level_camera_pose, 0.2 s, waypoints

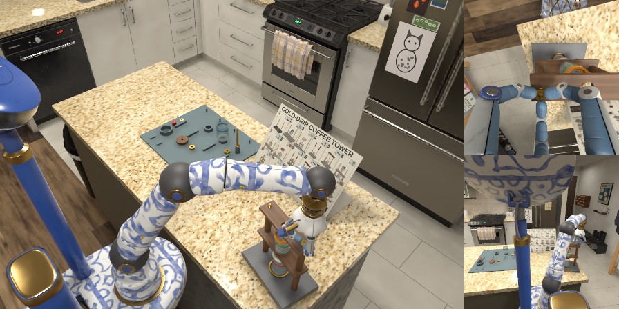R 197 882 584, -1 100 1, -1 -1 100, 15, tips 0 -18 133, 13 7 133, -13 7 133. Base. Camera 1163, 0 68 73, 100 0 0
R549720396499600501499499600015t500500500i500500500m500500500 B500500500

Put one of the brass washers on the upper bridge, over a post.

R549722396499600501499499600001t500502499i496498497m504498497
